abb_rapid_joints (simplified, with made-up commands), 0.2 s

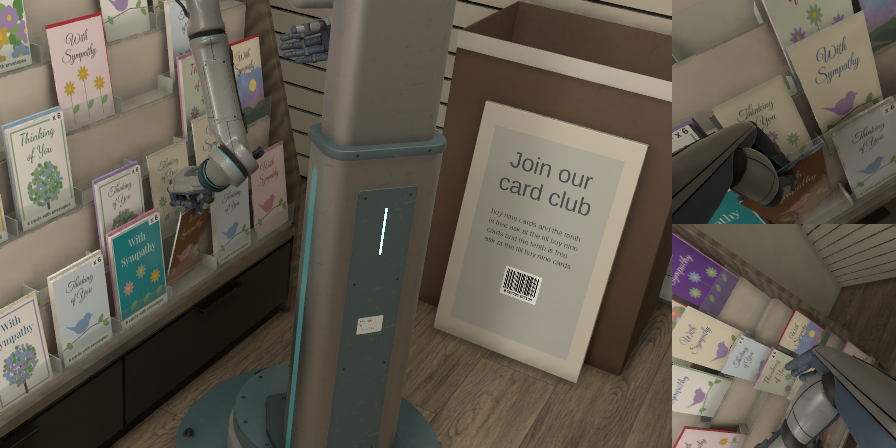R joints 106 17 6 133 -76 86 53, 343 -22 787, 7 99 -14, 87 -13 -48, 93, tips 15 -10 122, 21 103 119, 4 105 123, -13 105 119, -28 101 98. L joints 55 -4 6 83 -6 91 -3, 300 171 451, 27 -13 -95, -79 -60 -14, 0, tips 16 -39 122, 21 -54 121, 6 -52 121, -9 -32 78, -19 -32 70. Torso joints 758. Camera -1293 626 1307, 80 -39 -46, -38 -92 10
T_ROB_R: MoveAbsJ [105.8,16.7,6.5,133.4,-76.1,85.9,52.7], v10, fine, tool0;
T_ROB_R: g_MoveTo 93.1;
T_ROB_R: Set_thumb [14.8,-9.7,122.0];
T_ROB_R: Set_index [21.3,103.4,119.1];
T_ROB_R: Set_middle [3.9,105.1,122.9];
T_ROB_R: Set_ring [-12.6,105.4,119.5];
T_ROB_R: Set_little [-28.4,101.5,98.4];
T_ROB_L: MoveAbsJ [55.4,-4.4,6.0,83.3,-6.2,91.1,-2.5], v10, fine, tool0;
T_ROB_L: g_MoveTo 0.0;
T_ROB_L: Set_thumb [16.3,-39.3,122.3];
T_ROB_L: Set_index [21.2,-53.8,120.8];
T_ROB_L: Set_middle [5.8,-52.4,120.9];
T_ROB_L: Set_ring [-8.8,-31.6,78.0];
T_ROB_L: Set_little [-18.6,-32.0,70.3];
Set_torso [757.5];

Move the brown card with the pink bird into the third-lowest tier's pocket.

T_ROB_L: MoveAbsJ [61.5,-6.2,5.5,93.3,-6.5,96.2,-2.7], v200, fine, tool0;
T_ROB_L: g_MoveTo 0.5;
T_ROB_L: Set_thumb [16.8,-54.9,115.5];
T_ROB_L: Set_index [20.4,-47.2,118.8];
T_ROB_L: Set_middle [5.0,-45.5,117.3];
T_ROB_L: Set_ring [-8.9,-31.5,77.5];
T_ROB_L: Set_little [-17.8,-32.4,70.7];
